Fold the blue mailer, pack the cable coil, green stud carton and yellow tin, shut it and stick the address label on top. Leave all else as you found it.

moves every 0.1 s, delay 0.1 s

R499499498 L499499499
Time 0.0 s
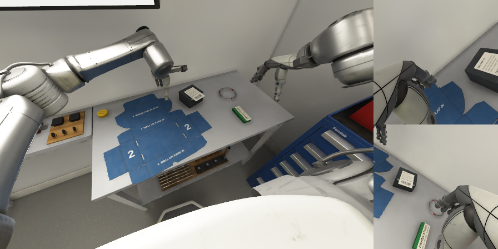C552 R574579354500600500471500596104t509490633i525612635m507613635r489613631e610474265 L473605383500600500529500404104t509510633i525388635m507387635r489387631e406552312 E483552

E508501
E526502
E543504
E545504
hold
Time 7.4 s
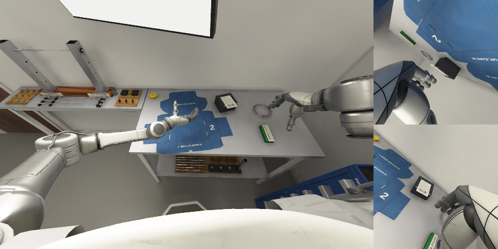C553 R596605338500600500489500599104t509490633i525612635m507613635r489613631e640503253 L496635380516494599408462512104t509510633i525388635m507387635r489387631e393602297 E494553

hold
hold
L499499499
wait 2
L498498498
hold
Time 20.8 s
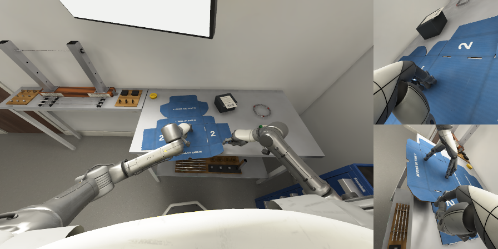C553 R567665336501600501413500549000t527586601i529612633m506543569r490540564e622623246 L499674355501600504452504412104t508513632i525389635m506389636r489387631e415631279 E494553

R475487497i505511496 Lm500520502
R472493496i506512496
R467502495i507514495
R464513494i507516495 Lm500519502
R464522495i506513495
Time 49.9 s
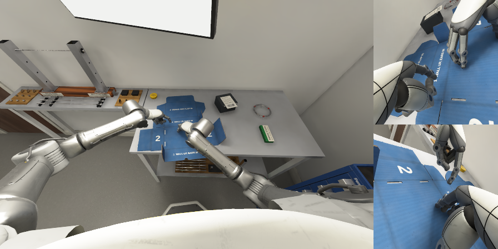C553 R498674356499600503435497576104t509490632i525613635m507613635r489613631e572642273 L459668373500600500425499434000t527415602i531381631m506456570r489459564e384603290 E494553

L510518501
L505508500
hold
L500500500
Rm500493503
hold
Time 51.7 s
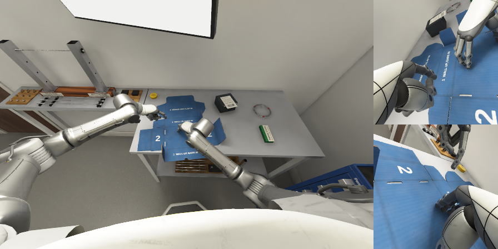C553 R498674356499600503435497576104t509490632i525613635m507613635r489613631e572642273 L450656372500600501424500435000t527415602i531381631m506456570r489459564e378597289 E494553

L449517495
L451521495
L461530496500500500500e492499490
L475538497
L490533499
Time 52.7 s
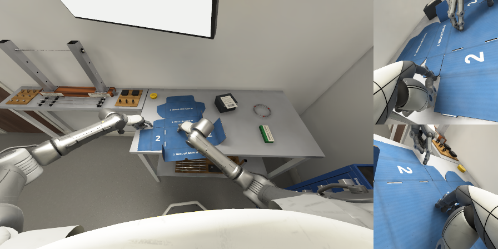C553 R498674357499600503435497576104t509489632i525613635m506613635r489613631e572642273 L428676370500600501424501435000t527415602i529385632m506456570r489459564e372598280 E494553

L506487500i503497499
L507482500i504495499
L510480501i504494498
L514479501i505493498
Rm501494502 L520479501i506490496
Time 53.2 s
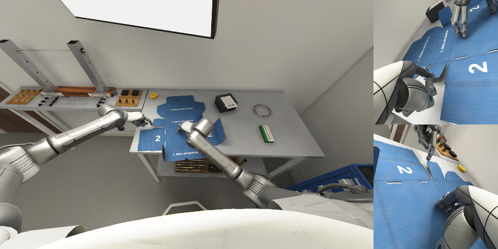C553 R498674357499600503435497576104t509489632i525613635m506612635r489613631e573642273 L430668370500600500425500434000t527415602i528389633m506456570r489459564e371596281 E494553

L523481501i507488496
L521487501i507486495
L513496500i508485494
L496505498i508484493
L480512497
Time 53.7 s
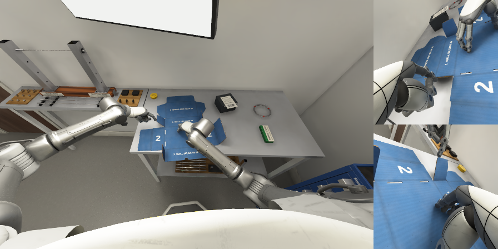C553 R498674357499600503435497576104t509490632i525613635m506613635r489613631e573642273 L436660372502600502425502434000t527415602i531384632m506456570r489459564e371594283 E494553

L476517497i504491496
L481519498i503492497
L487527499i497504503
L493533499i495508504
L502523500i495510504
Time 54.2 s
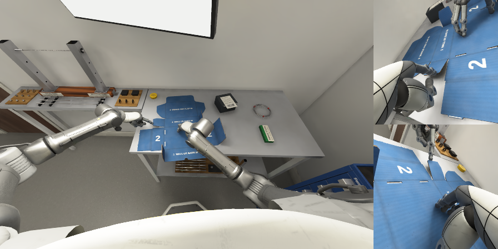C553 R498674357499600503435497576104t509490632i525613635m507613635r489613631e572642273 L426672370501600500424501435000t527415602i535374629m506456570r489459564e369595280 E494553

L507506500
L510491501
L510483501
L514477502
Rm500494503 L519475502
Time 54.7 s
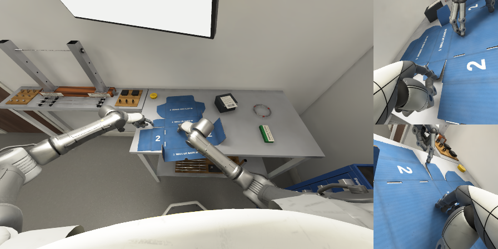C553 R498674356499600503435497576104t509489632i525613635m507613635r489613631e572642273 L430671370500600500424500435000t527415602i531381631m506456570r489459564e371597280 E494553

L528478503
L536485504e512501515
L536492504
L532497504
L530504503
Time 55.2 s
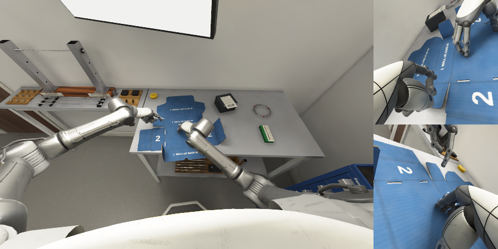C553 R498674356499600503435497576104t509490632i525613635m506613636r489613631e572642273 L446662372500600500424500435000t527415602i531381631m506456570r489459564e375597286 E494553

L529509503
L527514503
Rm501494502 L523519503
L518523502
L513523501
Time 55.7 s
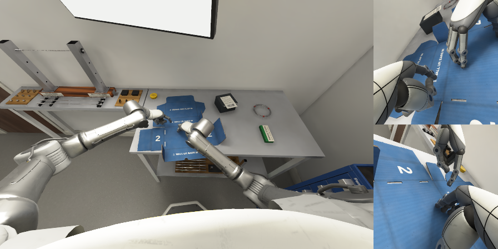C553 R498674356499600503435497576104t509490632i525613635m506613636r489613631e572642273 L460669373500600500424500435000t527415602i531381631m506456570r489459564e385604291 E494553

L507515500
hold
hold
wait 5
Rm500494501
hold
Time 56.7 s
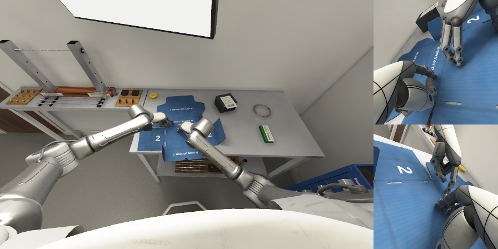C553 R498674356499600503435497576104t509490632i525613635m507613635r489613631e572642273 L462674373500600500424500435000t527415602i531381631m506456570r489459564e389607291 E494553

hold
Rm500494502
hold
hold
Rm501494503
hold
hold
hold
hold
Rm500493503
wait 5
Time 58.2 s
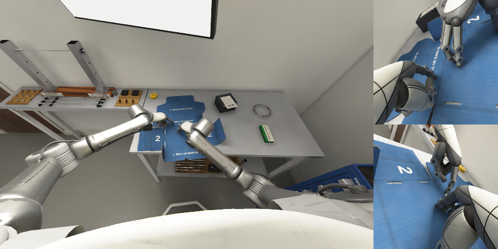C553 R498674356499600503435497576104t509490632i525613635m507613635r489613631e572642273 L462674373500600500424500435000t527415602i531381631m506456570r489459564e389607291 E494553

hold
hold
hold
hold
hold
hold
hold
hold
hold
Rm501494502
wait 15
Rm500493502
hold
hold
hold
L493481501
L485462501
L478455500
L474461498
L465477497
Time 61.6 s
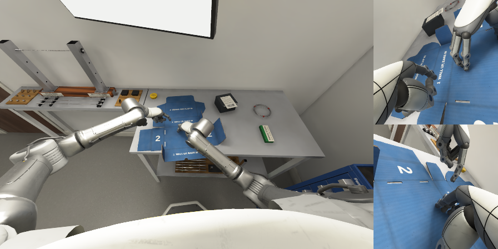C553 R498674356499600503435497576104t509489632i525613635m506613635r489613631e572642273 L457662374500600501424500435000t527415602i531381631m506456570r489459564e382601290 E494553

L457494496
L453505495
L453511495
L459520495
Rm501494502 L466528497
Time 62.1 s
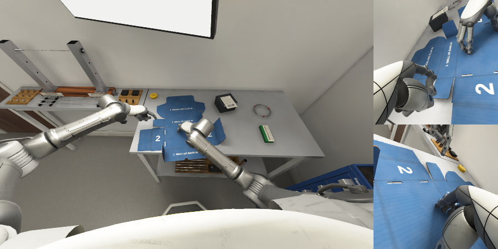C553 R498674356499600503435497576104t509489632i525613635m506613635r489613631e572642273 L434658371500600501424501435000t527415602i531381631m506456570r489459564e370592283 E494553

L479530498
L490528499
L498524500
L503521500
L507513500
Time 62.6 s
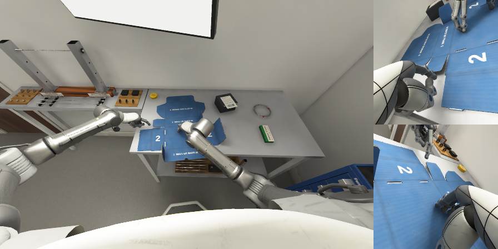C553 R498674356499600503435497576104t509489632i525613635m506613635r489613631e572642273 L424673370500600500424500435000t527415602i531381631m506456570r489459564e370596280 E494553

L511505501
L513500502
Rm501494503 L513498501
L510494501
L510490501i502496499
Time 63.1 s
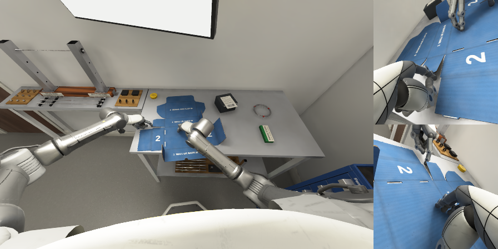C553 R498674357499600503435497576104t509489632i525613635m506613635r489613631e572642273 L428676371500600500424500435000t527415602i530384632m506456570r489459564e373599281 E494553

L512485501e499493505
L515482501i504494498
L518482501i504494498
L520484502i504494498
Rm501494502 L524487502i504494497
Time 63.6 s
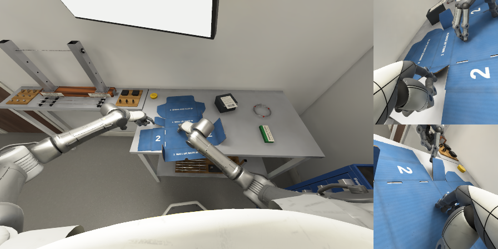C553 R499674357499600503435497576104t509489632i525613635m506613636r489613631e573642273 L434668372501600501425501434000t527415602i529386633m506456570r489459564e372597282 E494553

L527490503i504494497
L529491504i503494497
L529495503i501496498
L530501503
L530507503i499499499
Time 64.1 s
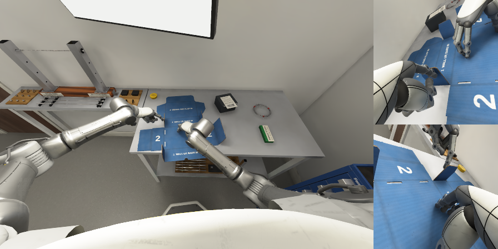C553 R498674356499600503435497576104t509490632i525613635m507613635r489613631e572642273 L447663373500600500424500435000t527415602i534378630m506456570r489459564e377598287 E494553

L527514503
L524519502
L518523502
Rm500494502 L513523501i499499500
L507515500i499502501
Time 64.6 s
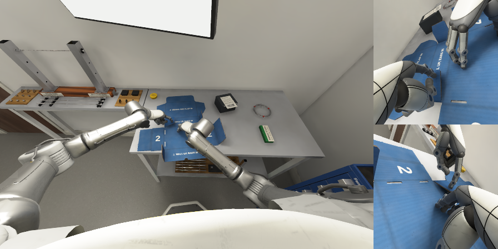C553 R498674356499600503435497576104t509490632i525613635m507613635r489613631e572642272 L460671374500600500424500435000t527415602i532378629m506456570r489459564e387606291 E494553

hold
Li500501501
hold
Li500502501
Li500503502
Li500504502
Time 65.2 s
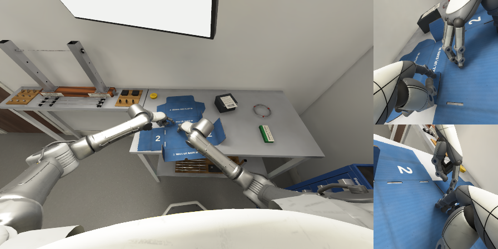C553 R498674357499600503435497576104t509490632i525613635m506613635r489613631e572642273 L462674374501600501424502435000t527415602i531379630m506456570r489459564e389608291 E494553

hold
L498497499i500502501
L492480497i500503501
L485462497
L480455498i500502500
L480458500499503500500i500500499
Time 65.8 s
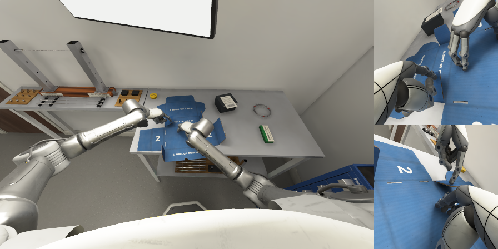C553 R498674356499600503435497576104t509490632i525613635m506613635r489613631e572642273 L458663373500600501424501435000t527415602i531382632m506456570r489459564e385604290 E494553

L486463507499509500500
L492468513499515500500i500499500
Rm501494502 L496474516499517500500
L498480514500515500500
L499488508500508500500
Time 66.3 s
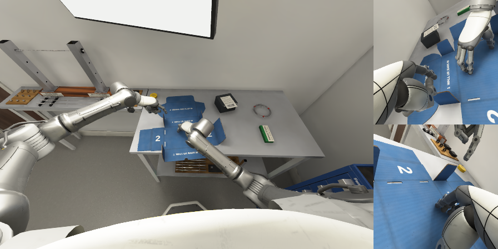C553 R498674356499600503435497576104t509490632i525613635m506613635r489613631e572642273 L452646378500600500412500452000t527415602i531381631m506456570r489459564e379588296 E494553

hold
hold
L501500500
hold
hold
hold
L501500500
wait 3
Lt499502502i499500500
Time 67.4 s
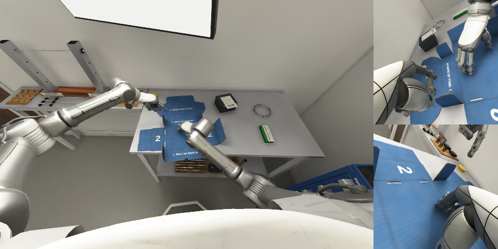C553 R498674356499600503435497576104t509490632i525613635m507613635r489613631e572642272 L452644379500600500410500456000t527415602i531382631m506456570r489459564e380586299 E494553

Rm500494502 Lt496514515i495501501m500500501
Lt489549533i491504503m500500502r500500502
Lt485577530i491506503m501498505r500499505
Lt488568515i492506502m501496508r500498507
Lt493546499i494504501m500497507
Lt496524496i496499499
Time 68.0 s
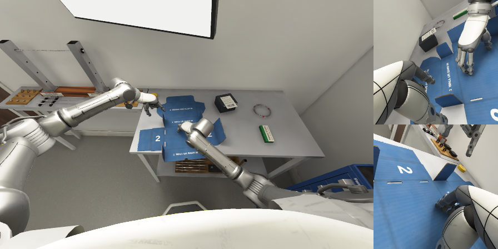C553 R498674356499600503435497576104t509490632i525613635m506613635r489613631e572642273 L452644379500600500410500456048t512486637i520389635m507454576r489458568e380586299 E494553

Lm500500502r500499501
L501500500
Rm501494503
hold
hold
hold
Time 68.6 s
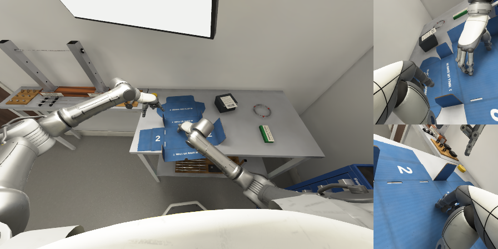C553 R498674356499600503435497576104t509490632i525613635m507613635r489613631e572642273 L452644379500600500410500456071t509510633i516392636m507453580r489456571e380586299 E494553

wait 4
Rm500494502
L502502502500502500500t501496501i500499500
L509506507502509501500t501492501i500503500
L515510511503514501500t502490501i500507500
L517512513504516501500t502490500i500509500
L516512513504515501500t502491500i500509500
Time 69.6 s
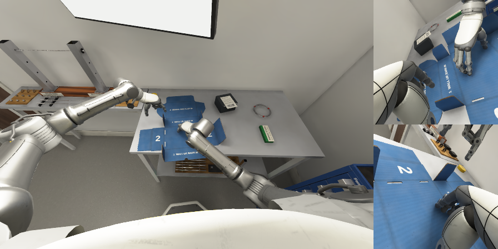C553 R498674356499600503435497576104t509490632i525613635m506613635r489613631e572642273 L455647382500600503406501467061t510502634i516396636m507453580r489456571e384586302 E494553

L514514511503513501500t502491500i500510500
L511515509503510501500t502491500i500510500
L507515506502507501500t502490500i500510500
L504516503501504501500t502491500i500510500
L502516501t502491500i500510500
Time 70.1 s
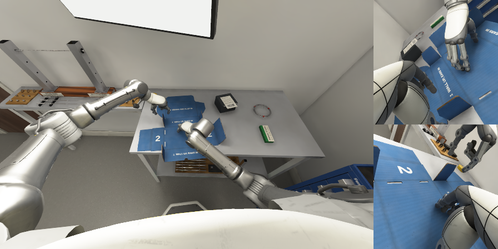C553 R498674356499600503435497576104t509490632i525613635m506613635r489613631e572642272 L462655387499600508401500489038t512487634i516412636m507453580r489456571e396589309 E494553

L501516500t501492500i500510500e506505501
L500516500t501493500e505505501
L500514500t501492500i500506500e505505500
L500508500t500495499i501510498m500500499r500500499
Lt500501500i500502500m499500500r499500500
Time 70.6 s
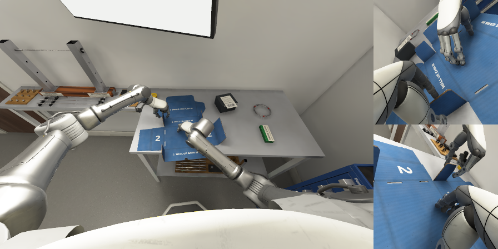C553 R498674356499600503435497576104t509490632i525613635m506613635r489613631e572642272 L462663388499600509401500490019t514474634i516426636m507453580r489456571e399592309 E494553

Lt500499500i499499500m500500501r500500501
Lt500495499i500504499m501500500r501500500
Lt500500501i500501500m501500500r501500500
Lt500499500i500503500
Rm501495501 Lt501496501i500503501m499500500r499500500
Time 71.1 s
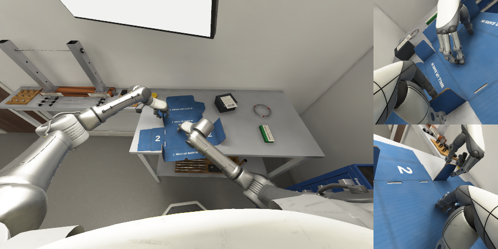C553 R498674356499600503435497576104t509490632i525613635m506613635r489613631e572642272 L462664388499600509401500490012t515470634i517432635m507453580r490456571e399592309 E494553

Li500504500
Lt501495500i501505500
Lt501494500i500506500
Rm501494503 Lt501494500i500505500
Lt501495500i501506500
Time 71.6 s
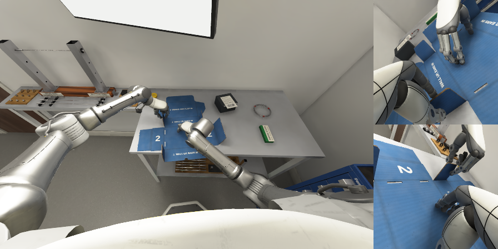C553 R498674356499600503435497576104t509490632i525613635m507613634r489613631e572642273 L462664388499600509401500490003t516465635i517437636m506453580r489457571e399592309 E494553

Lt501495500i501506500
Rm500494503 Lt501495500
Lt500497499
Lt502483493i503518492m500500498r500500498
Lt503469485i506532483m500500496r500500497
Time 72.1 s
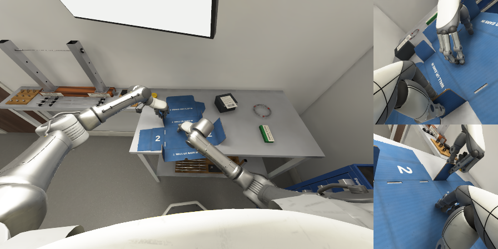C553 R498674356499600503435497576104t509490632i525613635m507613635r489613631e572642273 L462663388499600509401500490000t517459635i518442636m506453580r489457571e399592309 E494553

Lt505461479i508538476r500500497
Lt505462479m500500497r500500497
Lt505462480m501500497r500500497
Lt505463480m501500497r500500497
Lt505463480m500500497r500499497
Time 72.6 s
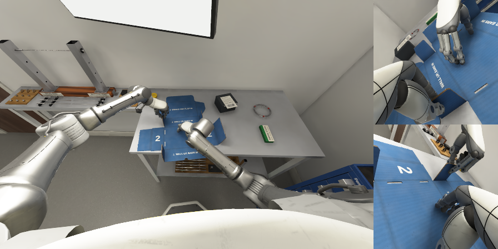C553 R498674356499600503435497576104t509490632i525613635m507613635r489613631e572642272 L462664388499600509401500490000t517457634i518445635m507453575r489456566e399592309 E494553

Lt505463480m500500497r500499497
Lt505463480m500500497r500499497
Lt505463480m500500497r500499497
Lt505463480m500499497r500499498
Rm500493502 L499499499t505463480r500498499
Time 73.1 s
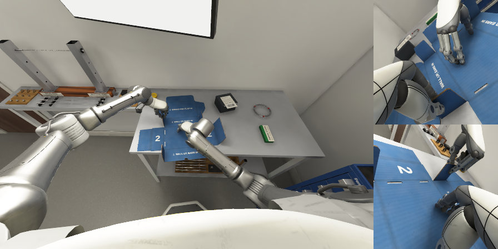C553 R498674356499600503435497576104t509490632i525613635m507613635r489613631e572642272 L462664388499600509401500490000t517457634i518445635m507453570r489455561e399592309 E494553

Lt505463480m500499499
L500500500t504463480
Lt504463480
L500498497502500500500t504463480
L501493489508500501500t504463480
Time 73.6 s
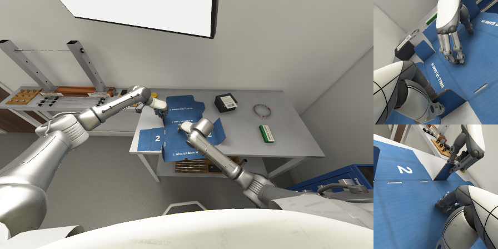C553 R498674356499600503435497576104t509490632i525613635m507613635r489613631e572642272 L462664388499600509401500490000t517457634i518445635m507452568r489453560e399592309 E494553

L502490481514500502500t504463480
L503490475517500502500t504463479
L504492471518500502500t504463479
L505494470518501501500t504463480
L506498469518501501500t504463480
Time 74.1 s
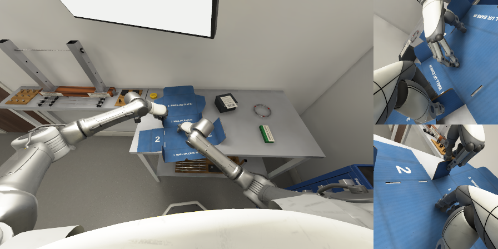C553 R498674356498600503434497575104t509489632i525613635m508612635r489613631e572642272 L463660379496594533401499489000t517457634i518445635m507452568r489453560e385596296 E494553

Rm497495502 L507503468518501502500t504463480
L507507469518500502500t504463480
Rm496495502 L506510473516500501500t504463480
Rm495495502 L505512477514500501500t504463480
L505512481512500501500t504463480
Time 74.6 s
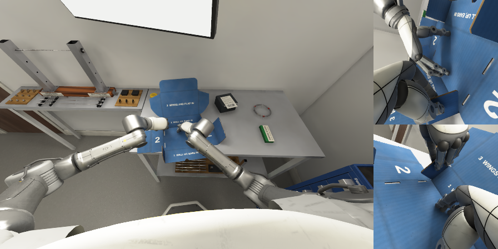C553 R498674356498600503434497575104t509489632i525613635m509612635r489613631e573642273 L464661366493578562401500490000t517457634i518445635m507452568r489453560e381614274 E494553

Rm495496503 L504511485509501501500t504463480
Rm495496503 L504506491505501501500t504463480
Rm494496503 Lt504463480
L502501497t504463480
L502501497499500500500t504463480
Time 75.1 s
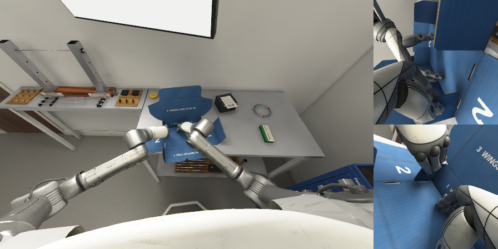C553 R498674356498600503433496574104t509489632i525613635m508612635r489613631e573642273 L465665362493568573401500490000t517457634i518445635m507452568r489453560e384623263 E494553

Rm494497502 Lt504463480
L502504497t504463480
Rm493497502 L502506497t504463480
L502508498t504463480
Rm493497502 L502509499t504463480
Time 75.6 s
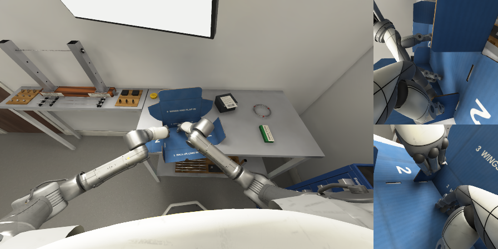C553 R498674356498600503433497574104t509489632i525613635m506612635r489613631e573642273 L465666362493568573401500490000t517457634i518445635m507452568r489453560e384623262 E494553

L501510500t504463480i508538476
Rm497496502 L500510500t504463480
R504513500 L500510500t504463480
Lt505463479
Lt505463480
Rm499496501 Lt505463480
Lt505463480
R504504499m500495501 L500512501t505463480
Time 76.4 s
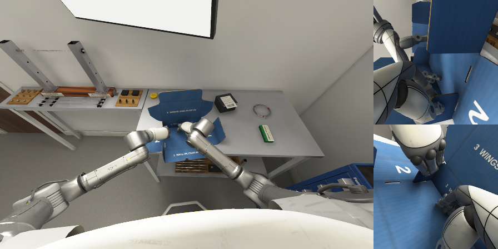C553 R498674357499600503434497575104t509490632i525613635m504614635r489613631e572642274 L465666362493567574401500490000t517457634i518444635m507452568r489453560e385624262 E494553

R504485498m500495502 L500513501t505463480
R504473490501499499500 L500514500t505463480
R504477474508496500500t500498500m502500500 Lt505463480
R506490460513494500500t499497500m502503499 L500513500t505463480
R507496455515494500500 Lt505463480
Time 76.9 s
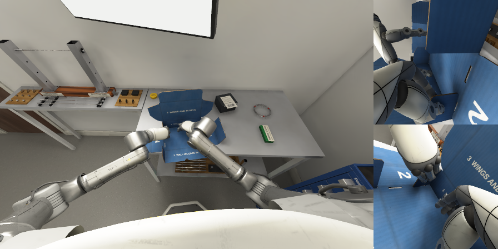C553 R499667351500600507432495573102t509493633i525613635m505609637r489613631e575642270 L465667361493567574400500490000t517457634i518445635m507452568r489453560e385624261 E494553

R507498455515494500500t500499500m501502499 Lt505463480
R508499455514493500500 Lt505463480
R507499455514493500500 Lt505463480
R507500455515493500500 Lt505463480
R506500464512494500500 Lt505463480
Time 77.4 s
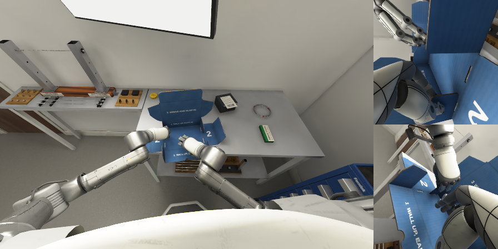C553 R503665328497594534424476561104t509490633i525613635m507613635r489613631e587643241 L465667362493567574400500490000t517457634i518445635m507452568r489453560e385624262 E494553

R504500482506497500500 Lt505463480
R501501496 Lt505463480
Lt505463480
L500514500t505463480
Lt505463480
